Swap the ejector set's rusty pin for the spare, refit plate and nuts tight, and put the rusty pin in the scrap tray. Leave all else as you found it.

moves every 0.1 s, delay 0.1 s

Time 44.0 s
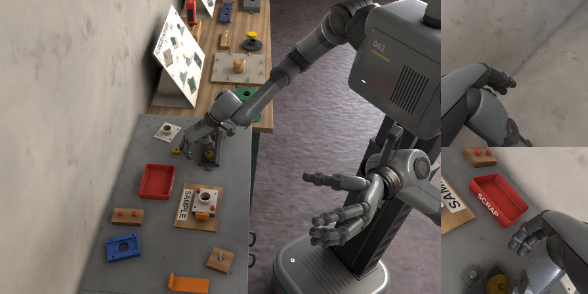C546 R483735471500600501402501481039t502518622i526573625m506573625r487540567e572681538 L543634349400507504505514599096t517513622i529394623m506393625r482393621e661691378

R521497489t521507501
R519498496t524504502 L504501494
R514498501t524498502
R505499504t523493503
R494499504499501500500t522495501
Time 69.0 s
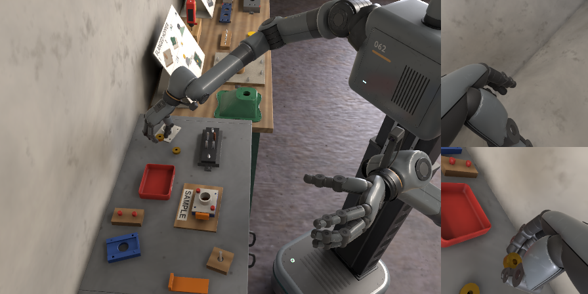C546 R449728483500600500410499456021t517527623i525564624m506566624r486542556e547660542 L543634348400507504505514599096t517513622i529394623m506393625r482393621e661691379

R496537501
R502529501
R502518500
R501508500
hold
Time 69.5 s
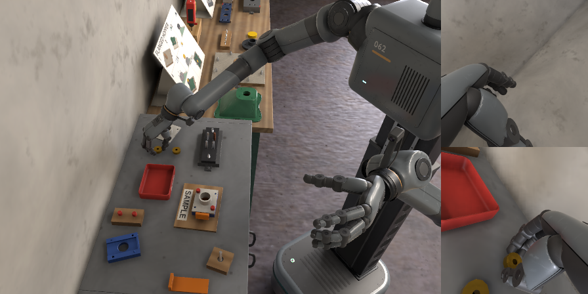C546 R447743484499600499410499457021t517527623i525564624m506566624r486542556e546667533 L543634348400507504505514599096t517513622i529394623m506393625r482393621e661691379

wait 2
Rt501509498i500496499m500495498
R500502500t500499500i500499500m500499500
Ri500501500m500501500
R500501500t500499500i500502500m500502500
R500500501t500499500i500503500m500503500
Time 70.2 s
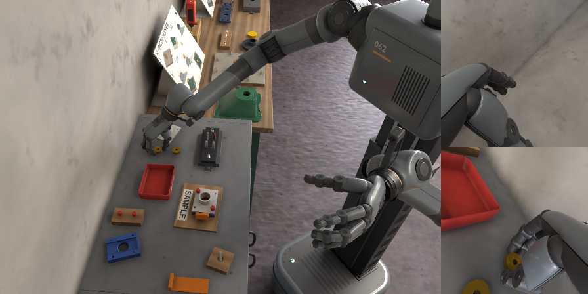C546 R447743484498600500410498457025t517525623i525565625m506567625r486542556e546667533 L543634348400507504505514599096t517513622i529394623m506393625r482393621e661691379

R500497500t500498500i500503500m500503500
R500489500t500491500i501509500m500509500r500499504
R500479500t500487500i501514500m500513500r500498506e498490510
R500466500t500487500i501514500m500513500r500498507e498484515
R503460500500501500500r500499506e501483518
